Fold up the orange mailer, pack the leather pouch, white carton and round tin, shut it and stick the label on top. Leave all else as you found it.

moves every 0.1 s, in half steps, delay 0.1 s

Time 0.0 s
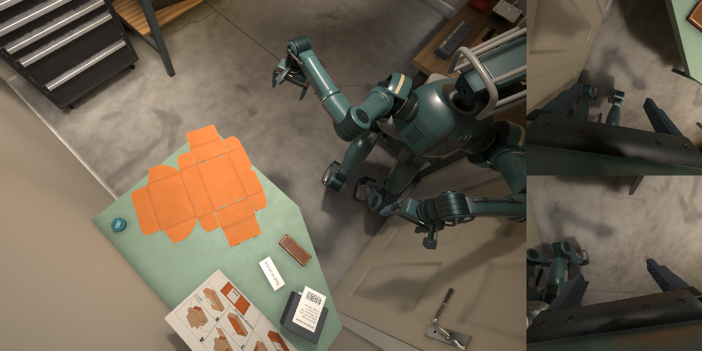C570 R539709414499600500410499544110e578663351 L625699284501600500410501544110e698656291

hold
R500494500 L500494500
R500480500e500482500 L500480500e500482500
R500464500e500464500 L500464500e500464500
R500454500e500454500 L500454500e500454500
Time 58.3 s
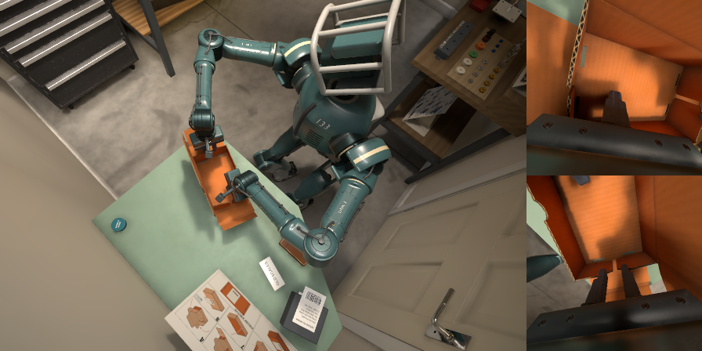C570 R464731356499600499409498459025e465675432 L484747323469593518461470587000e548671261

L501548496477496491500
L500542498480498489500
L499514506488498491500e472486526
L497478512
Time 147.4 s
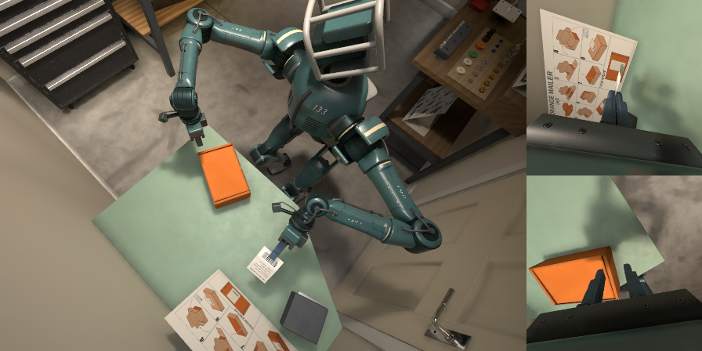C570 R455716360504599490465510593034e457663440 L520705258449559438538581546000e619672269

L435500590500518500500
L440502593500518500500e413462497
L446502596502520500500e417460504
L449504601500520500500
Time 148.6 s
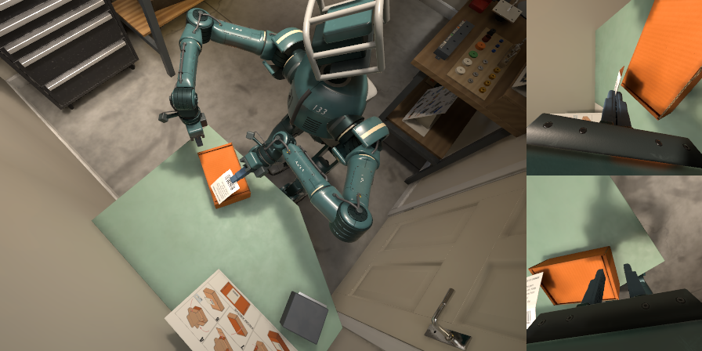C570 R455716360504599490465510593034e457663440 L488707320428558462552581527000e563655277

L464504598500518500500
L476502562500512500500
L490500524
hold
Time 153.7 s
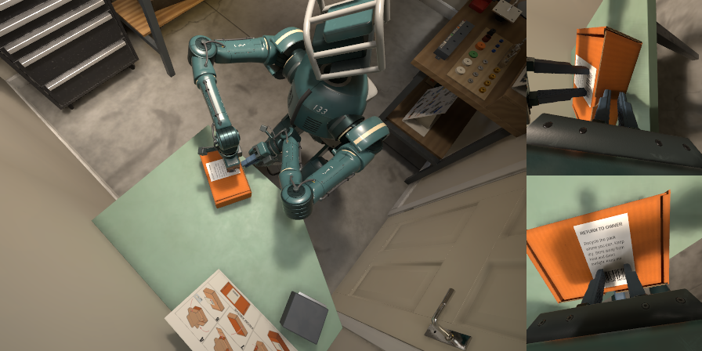C570 R485729341498600499465500594034e461664412 L498737345423557471553582520014e536673293

R509508504
hold
R505506503501500496526 L501498496501500496526
R505488503 L523484489507498477500
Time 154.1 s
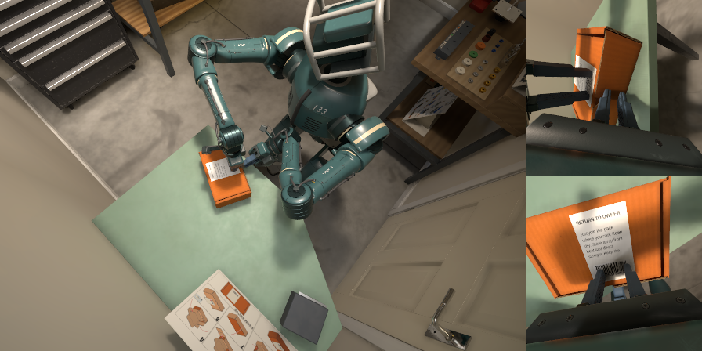C570 R487729342499600500465500594034e461664412 L498737345423557471553582520014e536673293

R501468506 L545462473516498456500
R480444526 L552446452520500447500
R461436553500500500500 L544440432520502449500
R453436571e487472583 L534440420516500454500
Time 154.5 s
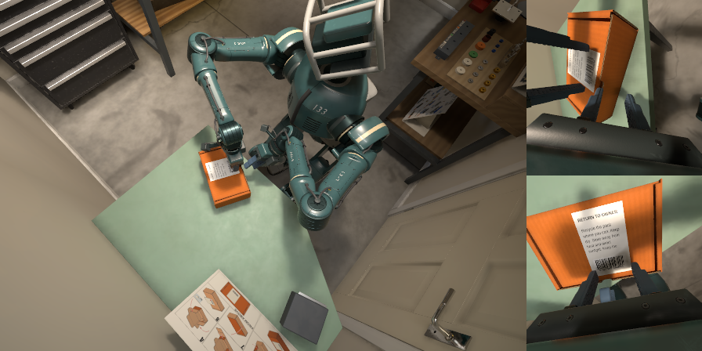C570 R486723344500600500465500594060e461662415 L505731339441577477572564528040e550664282

R456444578500500502500e492474588 L529442414515500458500
R460458585499500504500e495482593 L521450408514500464500
R464472595499500506500 L510460402512500472500
R467482599499500506500 L503468396509500477500
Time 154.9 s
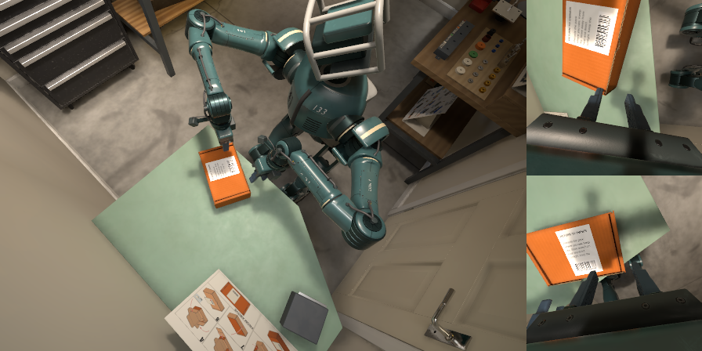C570 R477712360499600499465500594060e459657433 L511719322466593487587536534040e577658271

R469486602498500508500 L502470392507502479500
R469486602498500508500 L502470392505502479500
R470486596499500506500 L502472400504500480500e519498498
R482492562 L500482436503500486500
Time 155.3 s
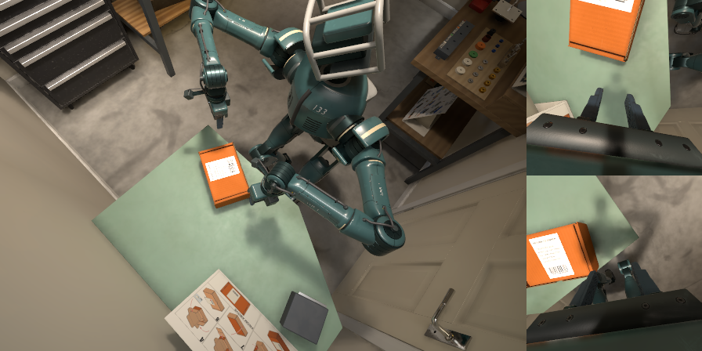C570 R471708381494600497465501594060e460659456 L511712300481598494592520535040e588661268

R495498523502500502500 L499494475
R500500500
hold
hold
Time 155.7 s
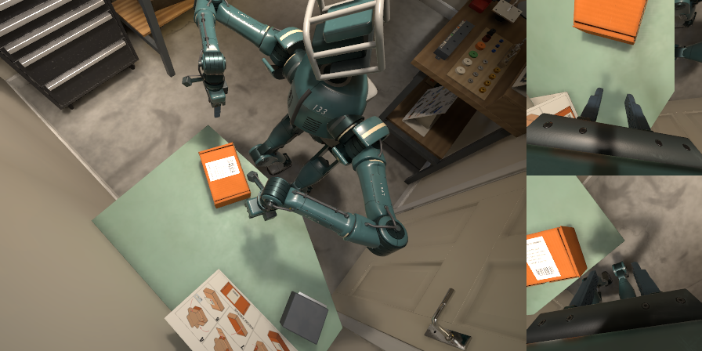C570 R469707389492600497464500593060e462661465 L511710291487599495593514535040e589660268

hold
L500500502
hold
hold
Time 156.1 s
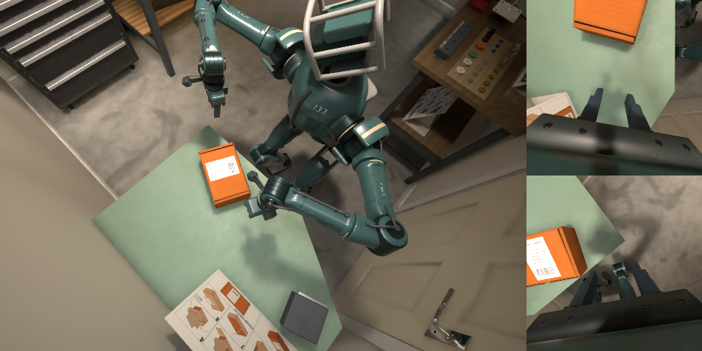C570 R469707389492600497465500593060e462661464 L511710291487599495593514535040e589660268

hold
hold
hold
hold
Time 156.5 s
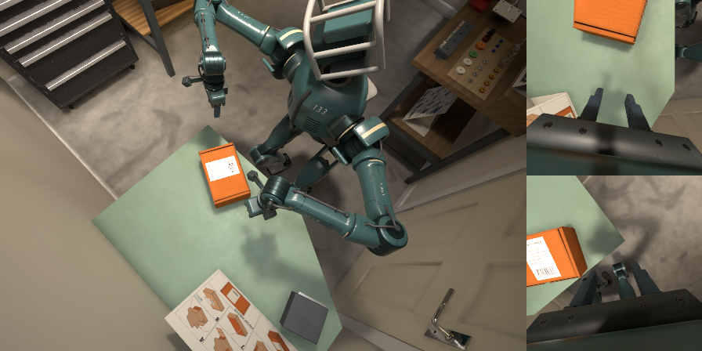C570 R469707389492600497465500594060e462661464 L511710292487599495593514535040e589660268

done
